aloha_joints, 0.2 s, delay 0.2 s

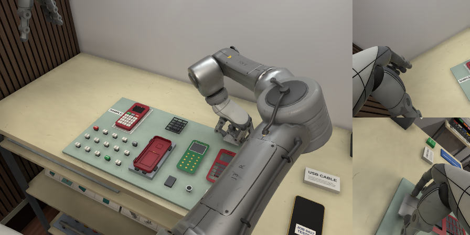R joints 103 49 -106 71 -88 102 -43, 667 -280 26, 0 0 -100, -19 -98 0, 26, tips 15 22 122, 17 80 123, 7 48 70, -11 45 62. L joints 87 68 -34 113 83 -108 60, 595 262 323, 0 0 -100, -100 0 0, 104, tips 9 10 133, 25 -112 135, 7 -113 135, -11 -113 131. Torso joints 554. Camera 25 -299 628, 73 23 -65, 32 -95 2
[1.514, 1.193, -0.599, 1.980, 1.454, -1.878, 1.050, 1.00, 0.009, 0.010, 0.133, 0.025, -0.112, 0.135, 0.007, -0.113, 0.135, -0.011, -0.113, 0.131, 1.791, 0.851, -1.843, 1.246, -1.540, 1.777, -0.752, 0.25, 0.015, 0.022, 0.122, 0.017, 0.080, 0.123, 0.007, 0.048, 0.070, -0.011, 0.045, 0.062, 0.554]

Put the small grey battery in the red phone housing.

[1.514, 1.193, -0.599, 1.980, 1.454, -1.878, 1.050, 1.00, 0.009, 0.010, 0.133, 0.025, -0.112, 0.135, 0.007, -0.113, 0.135, -0.011, -0.113, 0.131, 1.795, 0.852, -1.842, 1.245, -1.538, 1.782, -0.755, 0.10, 0.015, 0.026, 0.122, 0.017, 0.076, 0.122, 0.007, 0.048, 0.070, -0.011, 0.045, 0.062, 0.554]
